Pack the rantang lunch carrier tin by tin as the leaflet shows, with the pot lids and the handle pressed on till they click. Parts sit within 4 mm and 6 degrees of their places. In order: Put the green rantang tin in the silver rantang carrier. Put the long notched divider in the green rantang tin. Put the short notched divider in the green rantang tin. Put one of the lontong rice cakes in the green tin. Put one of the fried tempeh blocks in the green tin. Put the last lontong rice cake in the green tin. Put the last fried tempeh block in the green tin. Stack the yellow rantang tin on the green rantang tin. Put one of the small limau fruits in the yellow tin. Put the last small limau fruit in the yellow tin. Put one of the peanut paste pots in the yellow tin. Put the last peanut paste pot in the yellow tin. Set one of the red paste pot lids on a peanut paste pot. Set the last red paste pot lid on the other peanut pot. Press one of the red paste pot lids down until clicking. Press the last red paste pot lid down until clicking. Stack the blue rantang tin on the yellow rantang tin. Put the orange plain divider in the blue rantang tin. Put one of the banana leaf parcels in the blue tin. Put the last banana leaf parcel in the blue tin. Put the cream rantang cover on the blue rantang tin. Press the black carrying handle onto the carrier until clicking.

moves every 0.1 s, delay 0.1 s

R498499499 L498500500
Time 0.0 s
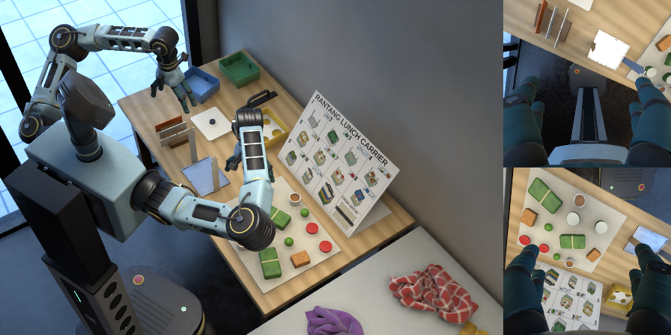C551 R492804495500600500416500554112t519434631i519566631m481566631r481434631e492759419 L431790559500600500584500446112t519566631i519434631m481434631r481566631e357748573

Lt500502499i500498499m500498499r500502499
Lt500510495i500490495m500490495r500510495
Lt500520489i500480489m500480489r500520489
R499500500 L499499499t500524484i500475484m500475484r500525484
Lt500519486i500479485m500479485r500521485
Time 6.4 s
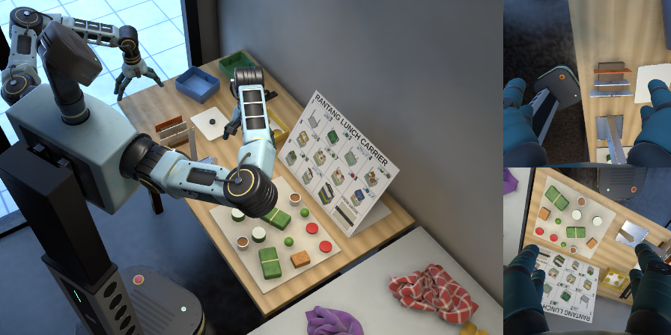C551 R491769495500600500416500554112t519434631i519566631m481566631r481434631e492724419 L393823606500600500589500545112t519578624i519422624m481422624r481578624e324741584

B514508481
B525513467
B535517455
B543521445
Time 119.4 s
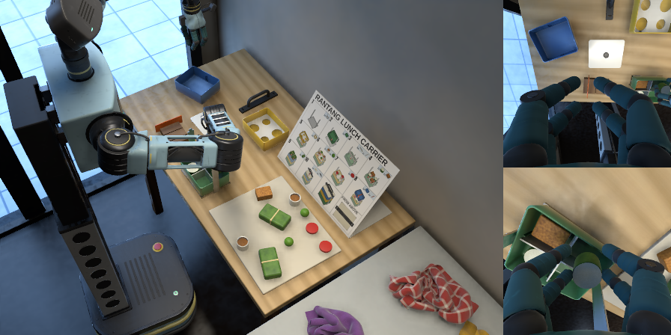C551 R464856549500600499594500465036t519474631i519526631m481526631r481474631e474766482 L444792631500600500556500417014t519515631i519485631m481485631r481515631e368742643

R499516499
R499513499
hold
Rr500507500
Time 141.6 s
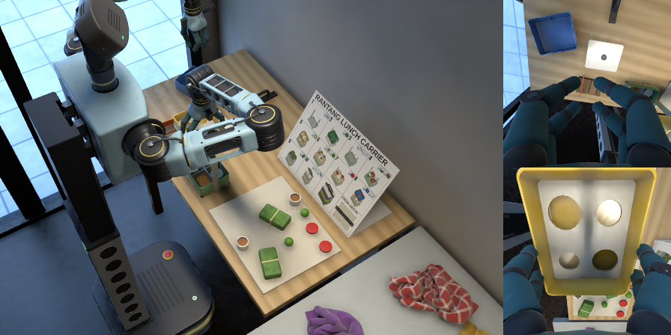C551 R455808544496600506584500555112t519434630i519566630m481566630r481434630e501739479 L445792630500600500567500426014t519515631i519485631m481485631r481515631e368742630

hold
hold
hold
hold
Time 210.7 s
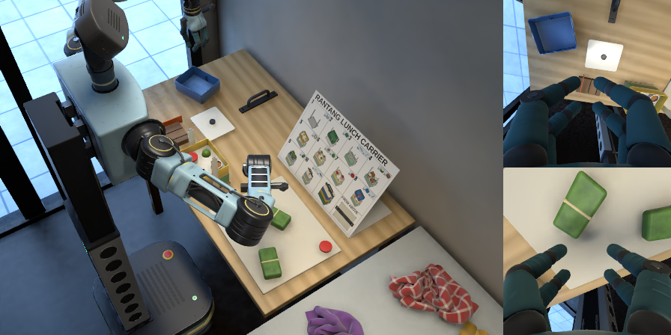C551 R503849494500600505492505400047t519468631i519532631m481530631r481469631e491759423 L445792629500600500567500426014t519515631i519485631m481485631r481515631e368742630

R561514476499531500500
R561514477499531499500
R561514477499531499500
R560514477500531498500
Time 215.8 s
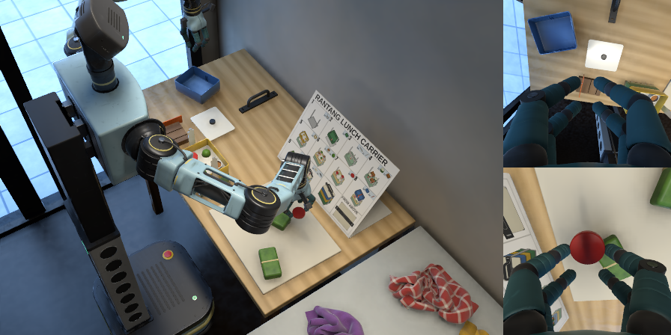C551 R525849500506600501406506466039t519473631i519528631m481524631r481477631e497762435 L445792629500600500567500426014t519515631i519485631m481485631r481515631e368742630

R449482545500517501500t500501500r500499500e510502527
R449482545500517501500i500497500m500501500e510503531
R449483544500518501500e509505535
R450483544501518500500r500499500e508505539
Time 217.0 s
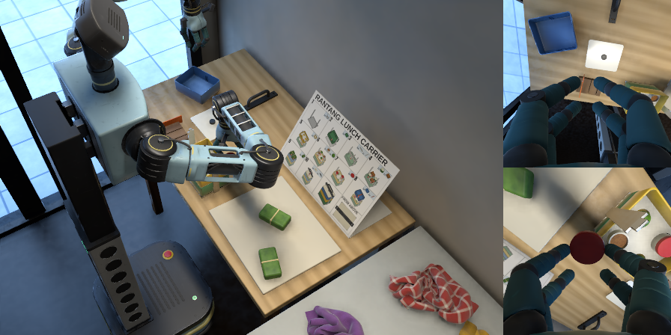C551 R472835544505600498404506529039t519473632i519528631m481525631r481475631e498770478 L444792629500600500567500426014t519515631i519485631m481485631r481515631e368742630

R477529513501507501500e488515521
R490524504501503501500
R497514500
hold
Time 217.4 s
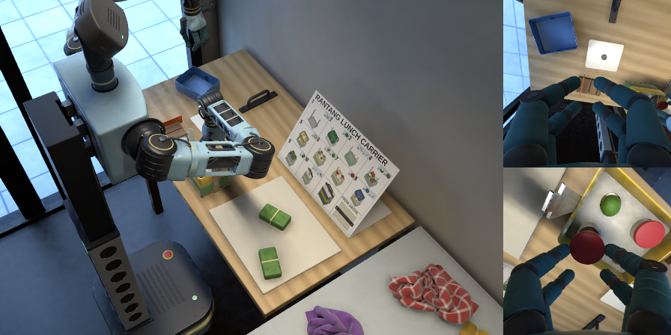C551 R464843550505600497407505536039t519473632i519528631m481525631r481475631e495774483 L444792629500600500567500426014t519515631i519485631m481485631r481515631e368742630

hold
hold
R500499499
hold
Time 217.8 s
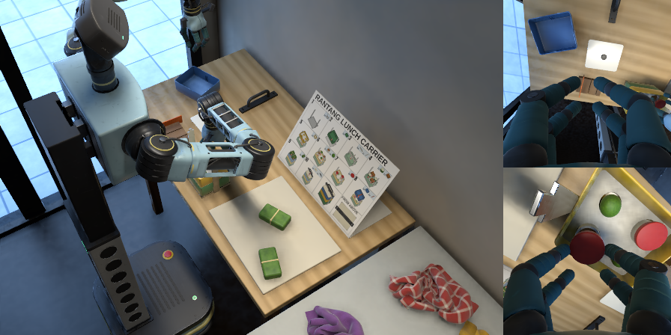C551 R464844549505600498407505536039t519473632i519528631m481525631r481475631e495774483 L444792629500600500567500426014t519515631i519485631m481485631r481515631e368742630

R501499498
R501499497
hold
hold
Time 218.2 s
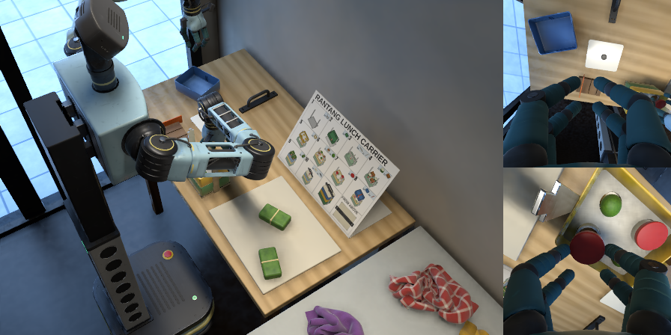C551 R464844549504600498407505536039t519473632i519528631m481525631r481475631e495774483 L444792629500600500567500426014t519515631i519485631m481485631r481515631e368742630

hold
R500506499500501500500
R501512499500502500500
R501515498
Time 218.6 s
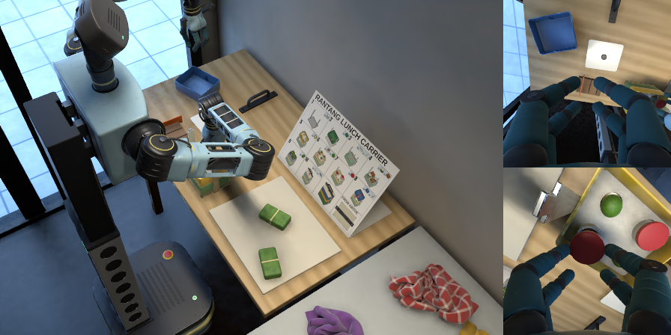C551 R465846549504600498407505537039t519473632i519528631m481525631r481475631e495775483 L444792629500600500567500426014t519515631i519485631m481485631r481515631e368742630

R500515498
R499513498500501500500
R499511499
hold
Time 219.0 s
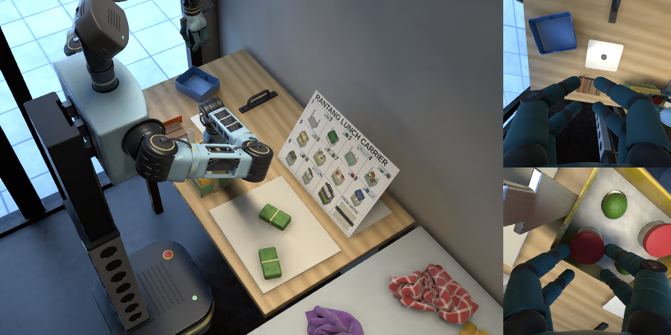C551 R465850549504600497408505538039t519473632i519528631m481525631r481475631e494777483 L444792629500600500567500426014t519515631i519485631m481485631r481515631e368742630

hold
hold
R500500498
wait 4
R499500499
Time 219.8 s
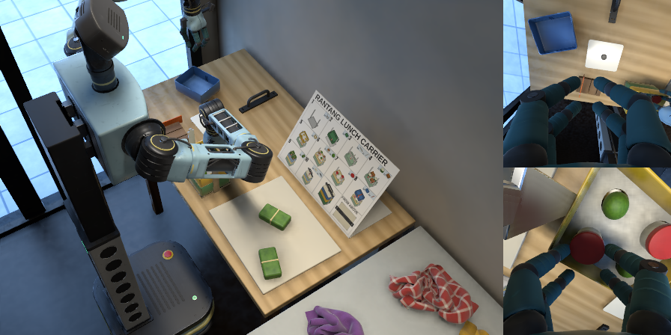C551 R465851549504600497408505538039t519473632i519528631m481525631r481475631e493777483 L444792629500600500567500426014t519515631i519485631m481485631r481515631e368742630

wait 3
Ri500498500
Rt500501500i500499500
Rt500499500i500501500m500501500r500499500
Rt500496500i500503500m500504500r500496500
Rt500496500i500504500m500505500r500495500
Rr500495500
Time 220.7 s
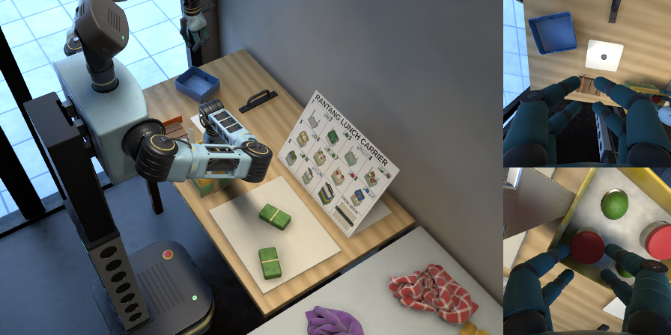C551 R465851549504600498408505538044t519470632i519530631m481528631r481473631e493778483 L444792629500600500567500426014t519515631i519485631m481485631r481515631e368742630

Ri500501500m500503500
hold
hold
Rm500501500r500499500
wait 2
R499492498
R499485498
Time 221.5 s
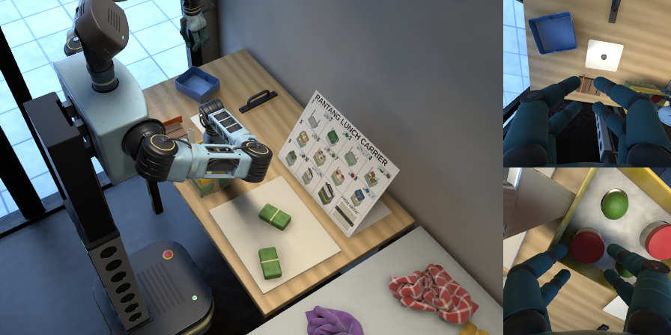C551 R464851549504600497408505538047t519469632i519532631m481531631r481469631e493777483 L444792629500600500567500426014t519515631i519485631m481485631r481515631e368742630

R500485498
hold
hold
hold
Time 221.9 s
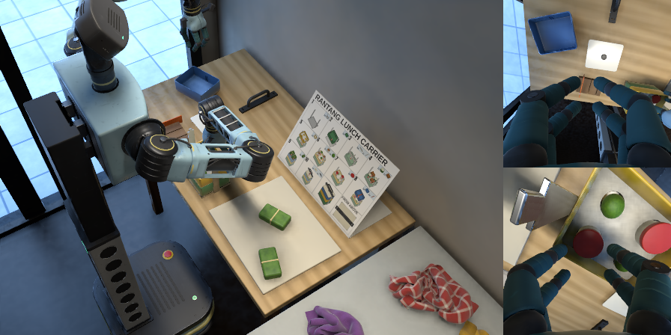C551 R465847549504600498408505539047t519469632i519532631m481531631r481469631e494776483 L444792629500600500567500426014t519515631i519485631m481485631r481515631e368742630

hold
R496487499501496501500t500506499i500495500m500495500r500505500
R492474498501490502500
R484470498501480502500t500506500i500495500r500505500
R478476497501470501500t500505500i500495500m500495500r500505500
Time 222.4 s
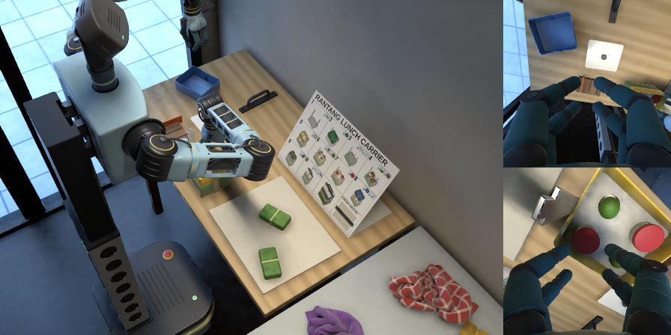C551 R462841549503600499404503529037t519474631i519528631m481527631r481473631e495773482 L444792629500600500567500426014t519515631i519485631m481485631r481515631e368742630

R472486496500464501500t500504500i500495500m500496500r500505500
R471493496500461500500t500505500i500495500m500496500r500505500
R470499496500461500500t500505500i500495500m500496500r500505500
R471505496500461500500t500505500i500495500m500496500r500505500
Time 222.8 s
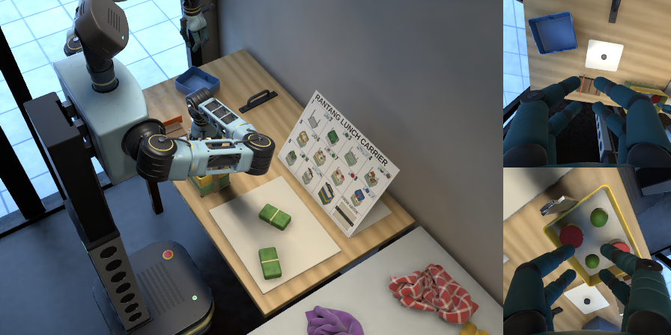C551 R453838548503600501401503485027t519480631i519522631m481522631r481479631e495771486 L444792629500600500567500426014t519515631i519485631m481485631r481515631e368742630

R472514496499463501500t500505500i500495500m500496500r500505500
R475522497499467502500t500505500i500495500m500496500r500505500
R483526498499477502500t500505500i500495500m500496500r500505500e493507509
R491525498500488502500t500505500i500495500m500496500r500505500e495507504
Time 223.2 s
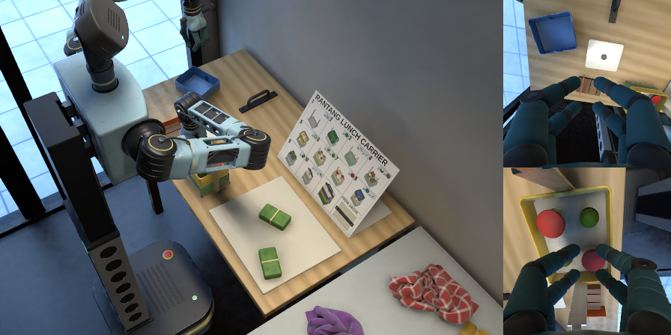C551 R444844547501600500415501448015t519486631i519517631m481518631r481484631e492773491 L444792629500600500567500426014t519515631i519485631m481485631r481515631e368742630

R497517498t500505500i500495500m500496500r500505500
Rt500505500i500495500m500496500r500505500
Rt500505500i500495500m500496500r500505500
Rt500505500i500495500m500501500r500505500
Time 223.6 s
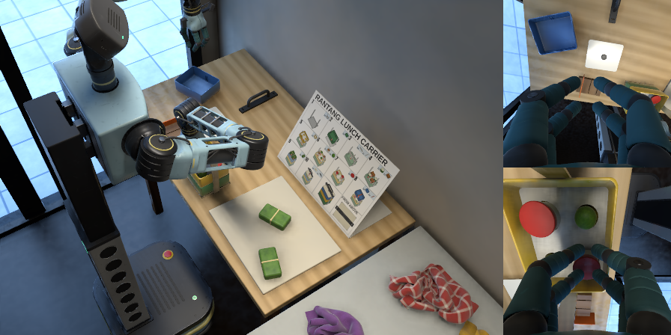C551 R444848547500600500416500445004t519491631i519511631m481513631r481490631e492774491 L445792629500600500567500426014t519515631i519485631m481485631r481515631e368742630

Rt500504500i500495500r500505500
Rt500503500i500495500r500505500
Rt500501499i500498499m500498499r500502499
Rt500505498i500493497m500492498r500506497
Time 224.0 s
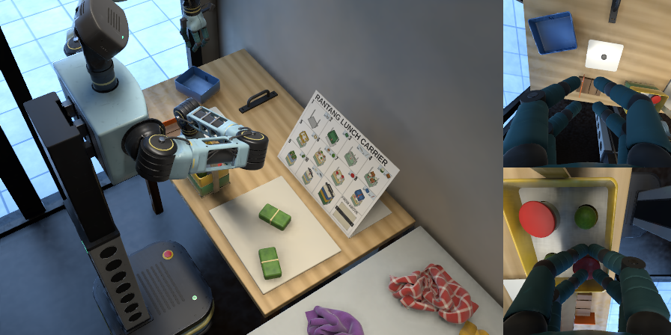C551 R443848547500600500416500445000t519494631i519508632m481515631r481495631e492774491 L444792629500600500567500426014t519515631i519485631m481485631r481515631e368742630

Rt500504498i500495497m500493498r500504498
Ri500495498m500495499r500503499
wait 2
R500501499
R500504499
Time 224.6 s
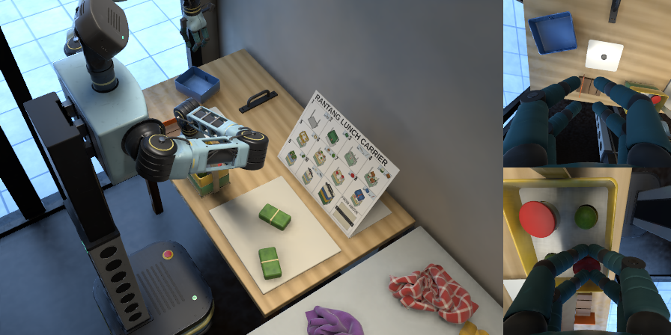C551 R444848547500600500416500445000t519495631i519508631m481510630r481496630e492774491 L444792629500600500567500426014t519515631i519485631m481485631r481515631e368742630

R500507498
R499508498t500503499
R499508498i500496498
R500509498
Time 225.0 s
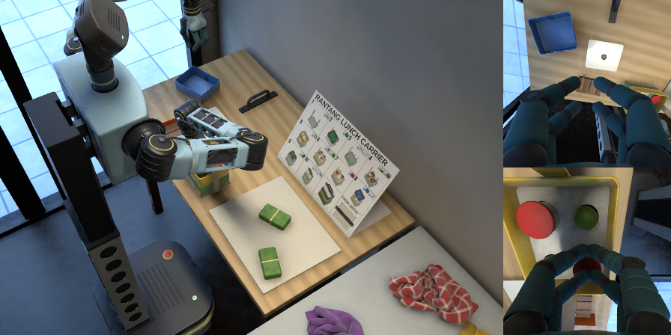C551 R444850547500600501416501445000t519495631i519508631m481510630r481497629e491775491 L444792629500600500567500426014t519515631i519485631m481485631r481515631e368742630

R500508498499500500500t500502499
hold
hold
R500508498
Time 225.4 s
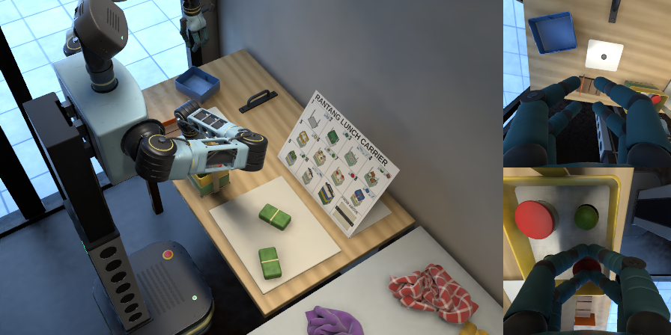C551 R444850547499600501416500445000t519495631i519508631m481510629r481497629e491775490 L444792629500600500567500426014t519515631i519485631m481485631r481515631e368742630

hold
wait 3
R502488499
R507478499
R521471501
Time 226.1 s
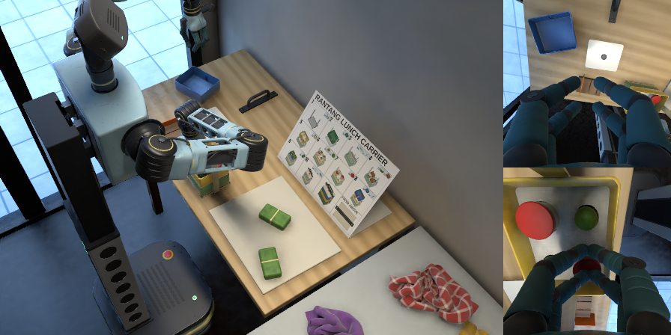C551 R444847548500600500416500445000t519495631i519508631m481510630r481496630e492774490 L445792629500600500567500426014t519515631i519485631m481485631r481515631e368742630

R535476501
R541490501
R539505501
R527516500
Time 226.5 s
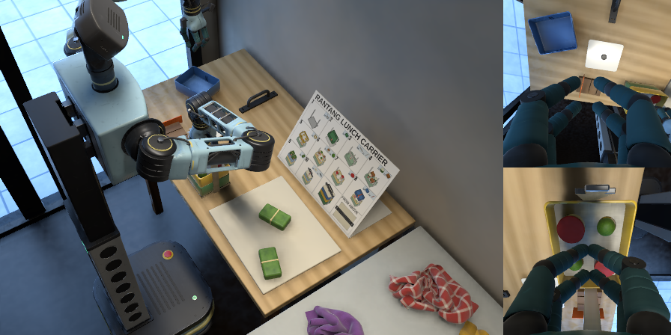C551 R457842548500600500416500445000t519495631i519508631m481510630r481496630e496770485 L444791629500600500567500426014t519515631i519485631m481485631r481515631e368742630

R514519500
R504513499i500497498
hold
Rt500502499
